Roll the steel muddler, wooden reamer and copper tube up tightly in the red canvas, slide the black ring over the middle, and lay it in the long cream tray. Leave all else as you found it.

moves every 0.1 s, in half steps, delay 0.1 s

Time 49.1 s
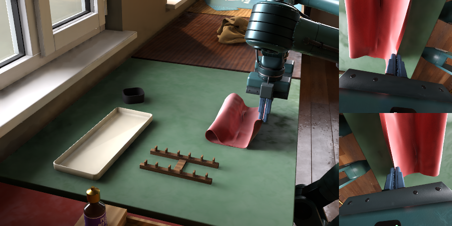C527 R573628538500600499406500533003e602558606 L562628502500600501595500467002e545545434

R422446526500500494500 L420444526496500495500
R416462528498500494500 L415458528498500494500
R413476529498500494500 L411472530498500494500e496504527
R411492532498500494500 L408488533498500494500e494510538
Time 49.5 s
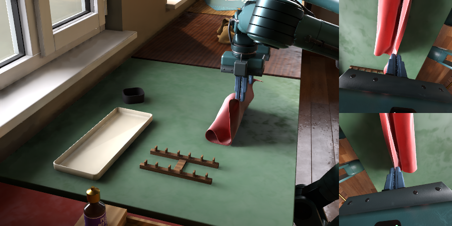C527 R555619544504600498406505533003e599556604 L544618508505600499594495467002e545545437

R413506531501500496500 L410504532499500496500
R422522526501500497500 L415522530499500496500
R434534522499500498500 L425536527
R446546520500500500500 L438552523
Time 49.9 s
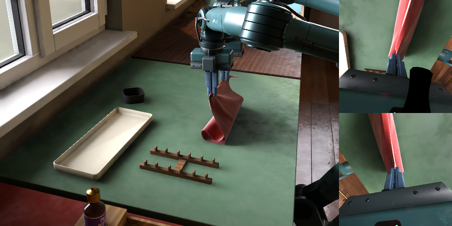C527 R539622550508600497406509533003e593560597 L526621515509600497594491467002e543552446

R460556513501500504500e483524480 L453562518501500504500
R475562506502500506500e490522489 L470568510502500506500e497532524
R487560504503500508500 L483568506503500508500
R498556501503500509500 L496564501503500509500
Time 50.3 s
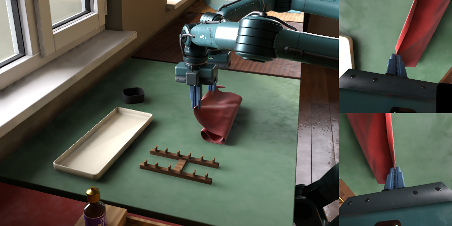C527 R533634552505600498406506533003e591566595 L518635517506600498594494467002e542559452

R506548498503500509500 L506556498503500509500
R508534497502500506500 L508540497503500508500
R508522497501500504517 L506526498502498506517
L504512499
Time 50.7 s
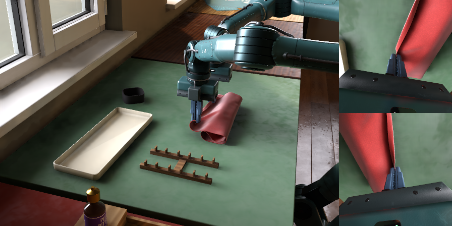C527 R534642551500600500406500533005e592569596 L519644517500600500595500468009e542563450

R502504499 L502504499500500500500
hold
hold
hold
R491502503 L494500502
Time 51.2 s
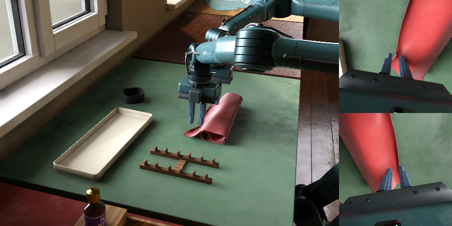C527 R534643551500600500406500533020e592569596 L520645517500600500595500468019e542563450

R481500506500500500533 L485502505500500500520
R472490509 L473498509
R466474511501498502540 L470486512500500500527
R467458509499494504500 L474466511
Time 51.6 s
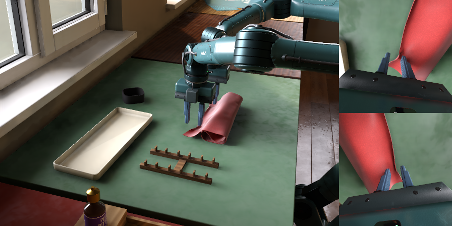C527 R530642553500600500405500533037e590569594 L516644518500600500595500468038e542564453

R475450508500488506533 L481452506e503474509
R479460507501480510500 L489452504
R479474507501474515526e508484510 L494464502
R477486506499470515500e508488510 L498482501
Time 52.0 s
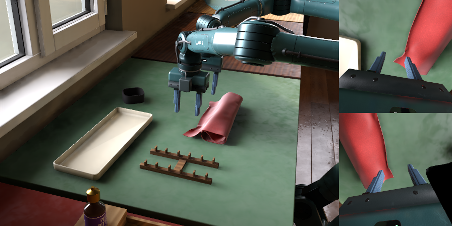C527 R524633555494600500403494522073e591565594 L512635519500600500595500468051e543560454

R475492506499468517519
R477494506499466517500 L500500500
R478494505497466518506
R476492504500466519500
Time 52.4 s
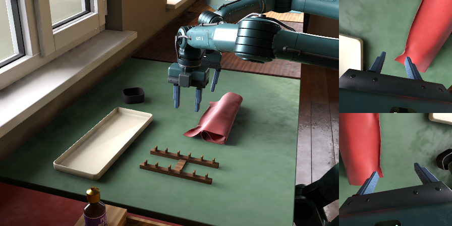C527 R519631556482598496402482498100e593565597 L512634519500600500595500468051e543559454

R477494506502466518500
R477494506502468518500
R477496506504468520500
R478498505506468519500
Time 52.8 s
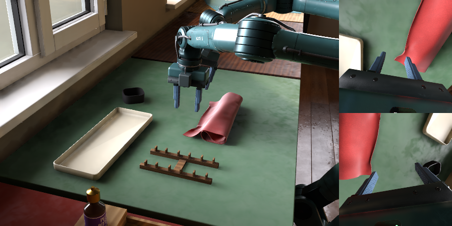C527 R514629557470595491409469474100e595567600 L512634519500600500595500468051e543559454

R478498505507470521500
R477496506507470521500e507498508
R477496506509470520500
R477496506509470520500
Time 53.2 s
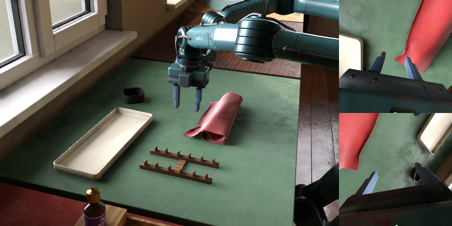C527 R509629558459590488423458452100e596567602 L512634519500600500595500468051e543559454

R478498505507470521500
R477498506509470520500
R477500506511470522500
R477500506514472523500
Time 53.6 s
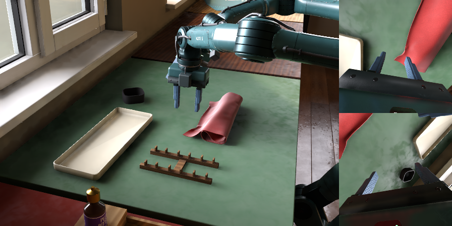C527 R504628560449584484443452433100e598570603 L512634519500600500595500468051e543559454

R479500507514474523500
R479502507514474523500
R479502507516474522500 L503500501500500500503
R478502505516476524500 L515500506
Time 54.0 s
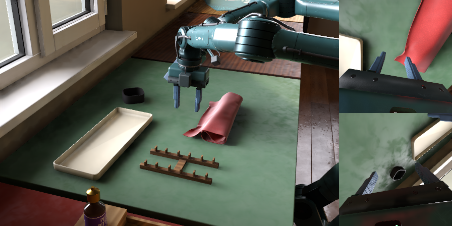C527 R500629561439577481466452419100e599572605 L512634519500600500595500468052e543559454

R477500506515476525500 L532498513
R477502508516476524500 L557498525502500499500
R479502507516476524500 L579498535504500499505
R478502505518478523500 L593498539504500499500
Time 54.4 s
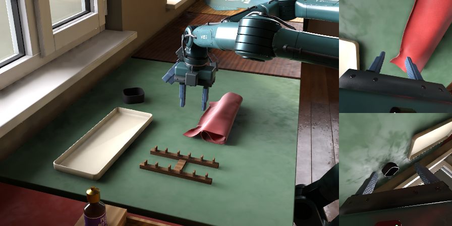C527 R495629562430567478489459409100e600575605 L521633523500600501595500468059e543558455

R479504507520480523500 L598498541504500499503e507482521
R478506505521480525500 L598498541504500499500e509482527
R479506507521480527500 L601498542504500499500e511484532
R477504508521482527500 L598498541503500497500
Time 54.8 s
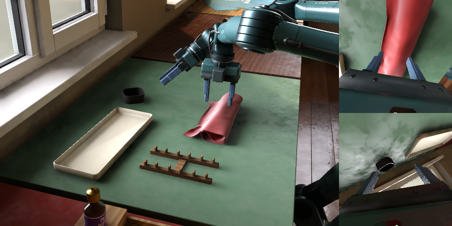C527 R490630564422558476510474404100e600577605 L542633532500600504595501468062e545554460

R478506505521482525500 L588498536503500497500
R480508504520484523500 L566498527
R482504504518484522500 L544500519504500499500
R487502504514488516500 L522500510
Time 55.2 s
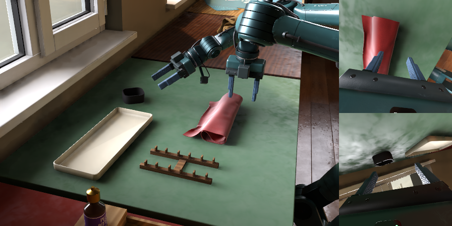C527 R486631565416547474526492404100e599580603 L558632539502600506595500468062e547553466

R489502504510492511500
hold
R498500501501498502500
hold
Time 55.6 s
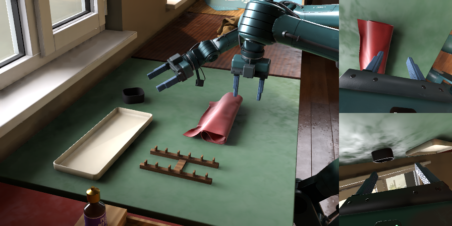C527 R484632566414543472531500405100e598581602 L560632540502600507595500468062e547553467

hold
hold
B509500500
B524500500
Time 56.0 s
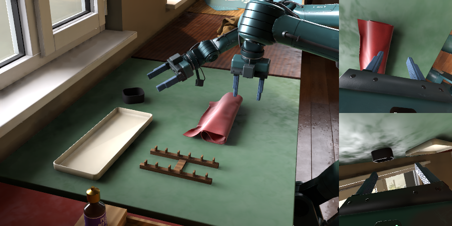C527 R484631566414543471532500405100e597581602 L560632540502600507595500468062e546553467

B535499500
B535499500
B524500500
hold
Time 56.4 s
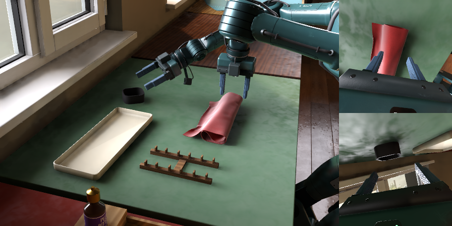C527 R471632570414543471531499405100e584580607 L547633545502600507595500468062e533553471

L504498499
hold
hold
hold
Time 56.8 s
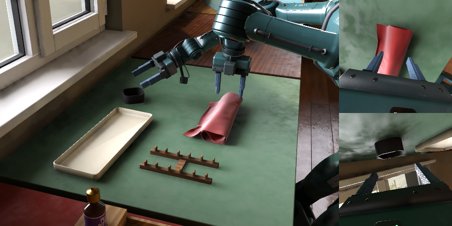C527 R471631570414543471532500405100e584580607 L547632544502600507595500468062e533553471

hold
R497506499500500500497 L500510500500500500494
R493514498500500500495 L498524501
R489524497 L498538501500502500494
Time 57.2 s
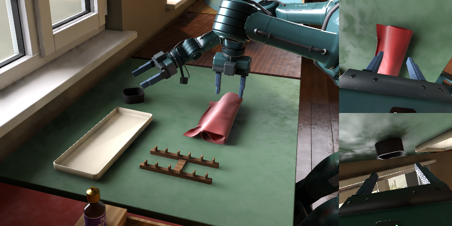C527 R470632570414543471532500405096e584581606 L547634545502600507595500468057e533555471

R484528497500502500497 L498544501500502500494
R482534497 L499534503500500500494
R480538498501502502500 L501522502
R480536498 L500510500
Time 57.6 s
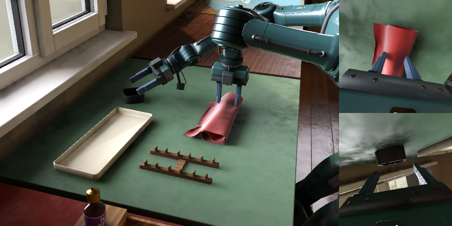C527 R467639569414543472531500405092e580584600 L546642545502600507595500468048e533559473

R482534497500502500500
R485522499
R491518497500502500500
hold
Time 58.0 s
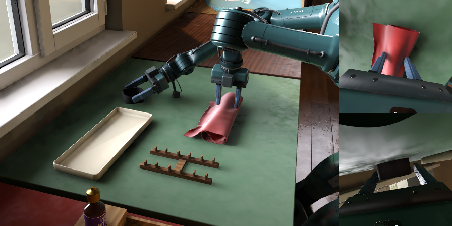C527 R463645569413542473530500405092e576587593 L546642545502600507595500468048e533560473

hold
hold
R500500500500500500494
hold
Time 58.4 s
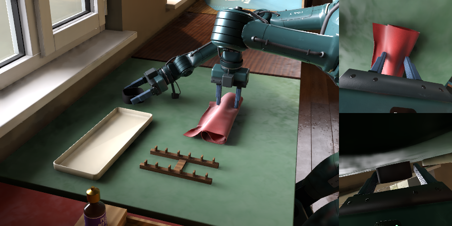C527 R463646569413542473529500404092e576587593 L546642545502600507595500468048e533560473

hold
R500500500500500500494
hold
R500500500500500500494
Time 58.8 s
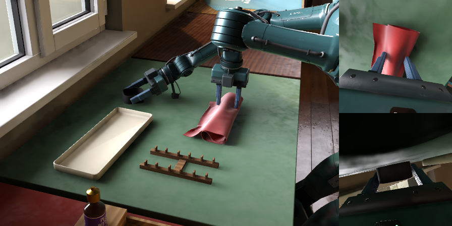C527 R463646569413542473529500404080e576587593 L546642545502600507595500468048e533560473

hold
R500500500500500500494
hold
R500500500500500500494
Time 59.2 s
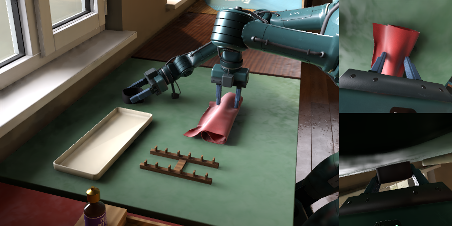C527 R463646569413542473529500404070e576587593 L546642545502600507595500468048e533560473

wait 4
L500500500500500500494
hold
hold
L500502500500500500494
hold
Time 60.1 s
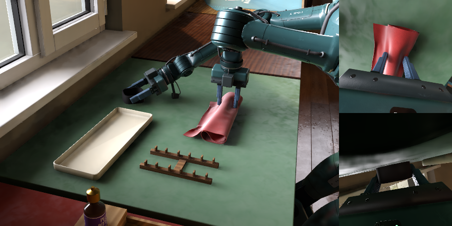C527 R463646569413542473529500404070e576587593 L546642545502600507595500468037e533559473

L500502500500500500494
hold
L500504500500500500494
hold
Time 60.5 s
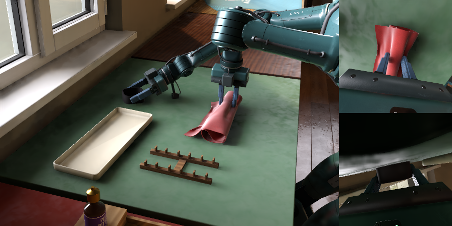C527 R463646569413542473529500404070e576587593 L546642545502600507595500468030e533559473

hold
hold
L497506499498500501494
hold
L499508498
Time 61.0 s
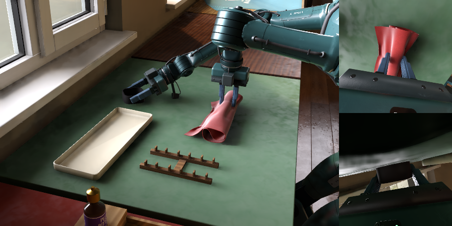C527 R463646569413542473529500404070e576587593 L546642545502600507595500467029e533559473

hold
L499508498500500500494
hold
hold
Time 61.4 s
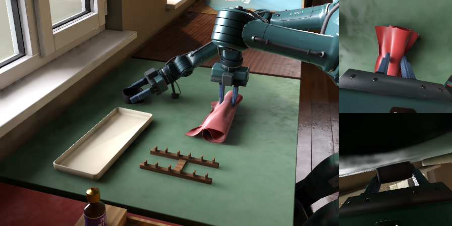C527 R463646569413542473529500404070e576587593 L546642545503600507595500467029e533559473

hold
hold
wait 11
R500484500
R500466500
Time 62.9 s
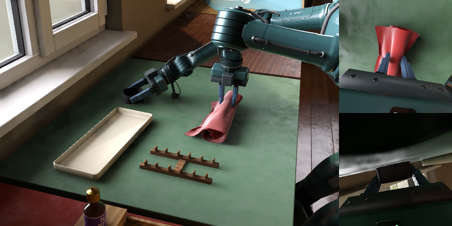C527 R463645569413542473529500404070e576587594 L546642545503600507595500467029e533559473

R505444503497502499500
R511434503494502496500
R521442506486504490500
R533460504479506486500
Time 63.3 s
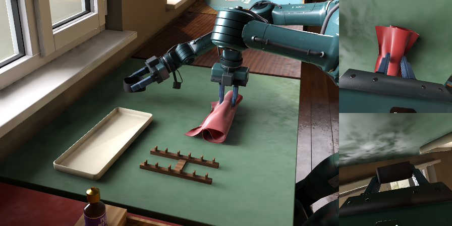C527 R465632569414543473527494404070e579577601 L546642545503600507595500467029e533559473

R544480506473510482500
R549488507470510480500
R549490507470510478500
R549492507470510478500
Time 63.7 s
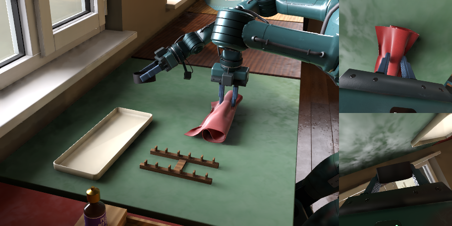C527 R475628571418549469518471406070e584567607 L546642545503600507595500467029e533559473

R549490507470512478500
R551492506470512478500
R551492508470512478500e515436499
R549494509472512478500e518450503
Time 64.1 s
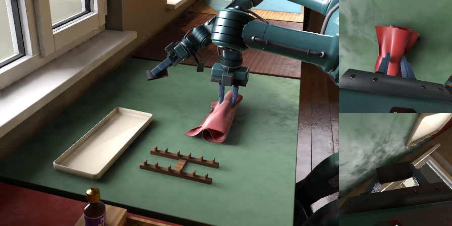C527 R486626572423553464504448415070e587553608 L546642545503600507595500467029e533559473

R549496507473512477500e518456503
R548498505473514477500e521462506
R548498505473514477500e526476515
R549498507473514475500e533486523
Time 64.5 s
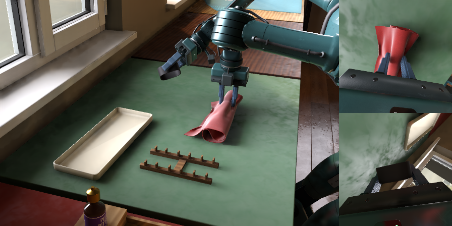C527 R496625573428558461486433427070e592546611 L546642545503600507595500467029e533559473

R549498507473514475500e535488524
R548498505475514475500e535490522
R548498505475514475500e535494524
R549498507475516475500e537496523
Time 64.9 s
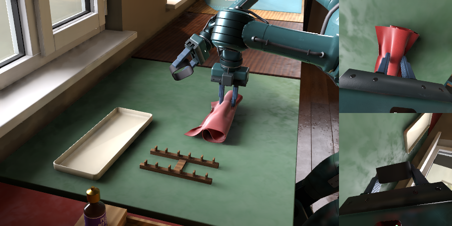C527 R507624575435562456467425443070e600544616 L546642545503600507595500467029e533559473

R549500507475518475500e537498523
R549502507477518474500e537500522
R549502507479516473500e536500520
R549504507478516472500e536504520
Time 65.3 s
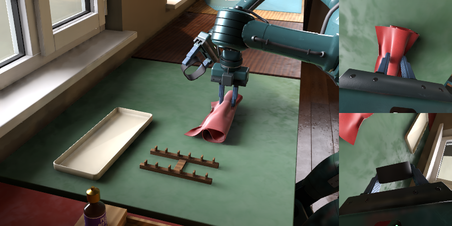C527 R518624576441566453446425462070e608544621 L546642545503600507595500467029e533559473

R549506507478518472500e539508521
R549504507479518473500e538510519
R549504507479518473500e540508518 L499502498502500499500
R549504507480518471500e539510516 L499496496504500499500
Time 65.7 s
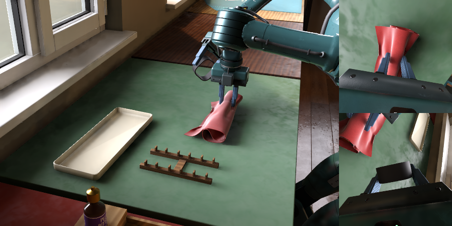C527 R528625578448569449428433482070e616546625 L546641545503600507595500467029e533559472

R549506507480518473500e539512516 L498482494508500497500
R549506507482518472500e541512516 L497466491511500496500
R549508507482520472500e539516515 L496452487517500494500
R551510506484520472500e538518513 L494450483523500492500
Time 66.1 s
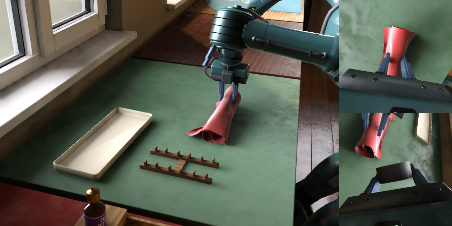C527 R539627580455572446415448501070e625548629 L546635543505599516595500467029e531557465

R551510506486520471500e537518511 L491450480523500492500
R549512507485520469500e537518511 L491456480521500493500
R549512507484520470500e539520510 L495470485515500495500
R551510506484518472500e539520508 L497482491509500495500
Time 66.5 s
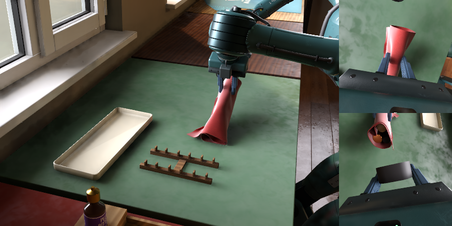C527 R550629581463574444407469520070e633553631 L544627539510595531595501468029e529556451

R547510508487518473500e538518506
R542510507489516474500e531520504 L499496498
R533508504491512480500e527518504
R522504501493508485500e520514504
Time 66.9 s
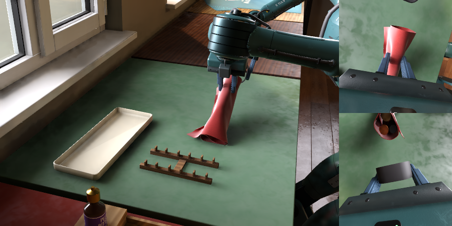C527 R559631583470575442406488533070e641557632 L544626538511594532595500467029e529556449

R511502501496504493500e509506501
hold
hold
R500500500
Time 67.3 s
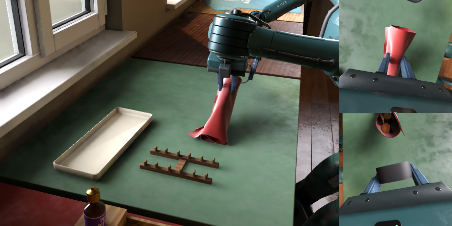C527 R560631583471575441407492535070e642558632 L544626538511594532595500467029e529556449

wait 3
R490500489
R477502476500496500500e464502499
R461502458502492499500e440502497
R452506444502490499500e429506494
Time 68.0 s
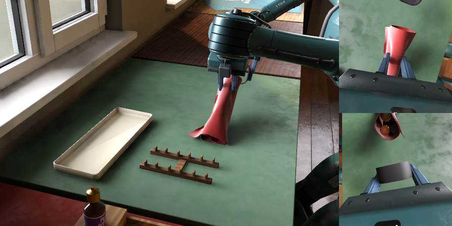C527 R557632579473575440406492533070e634557632 L544626538511594532595500467029e529556449

R455508439500490500500e430514492
R465512444500492500500e440520490
R478514453497494499500
R493514460495496497500
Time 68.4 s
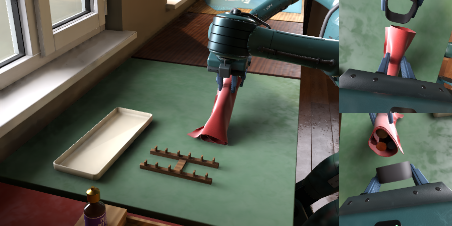C527 R548634567477576439404492526070e621560630 L544626538511594532595500467029e529556449

R506508468492498496500
R516500473489500493500
R515490476488502489500
R510480480487502487500
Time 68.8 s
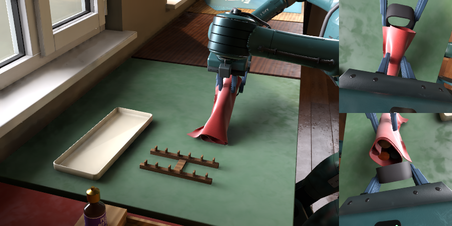C527 R549635560481573434403498526070e619562629 L544626538511594532595500467029e529556449

R505474484491500484500
R502474487494498483500
R497478492498498488500
R498486494499498492500
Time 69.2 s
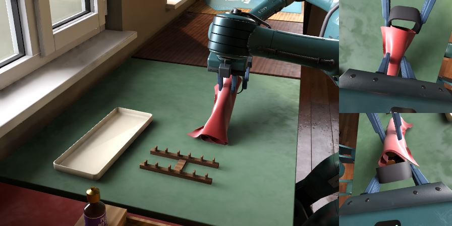C527 R550630557489570430404510525070e616560628 L544626538511594532595500467029e529556449

R499494498499498496500
hold
hold
hold
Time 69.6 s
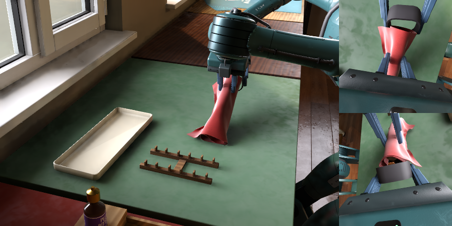C527 R550629557491570429404513524070e615560628 L544626538511594532595500467029e529556449

hold
R501500504
R503502509501502504500
R506506517503502508500
R506506525503500509500
